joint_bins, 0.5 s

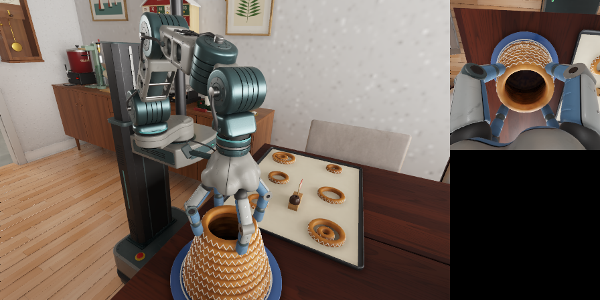R joints 77 -54 33 79 0 68 -74, 512 -342 155, 0 0 -100, 63 78 0, 108, tips 0 -63 157, 64 0 158, 0 65 158, -65 0 158. Torso joints 530. Base. Camera 684 -660 478, -46 78 -41, 85 52 4

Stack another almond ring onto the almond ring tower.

126 128 119 127 128 138 130 217 128 109 128 148 128 128 126 148 128 110 128 128 128 128 128 128
